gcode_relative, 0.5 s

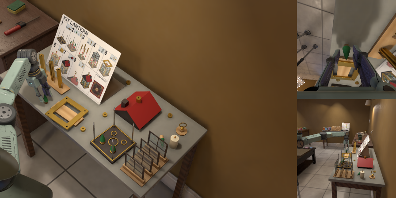R 849 264 50, -3 -24 -97, 99 -12 0, 37. Base. Camera -199 -516 1504, 64 15 -75, 32 -94 8

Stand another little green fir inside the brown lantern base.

G91 G1 X-0.2 Y0.2 Z-14.3
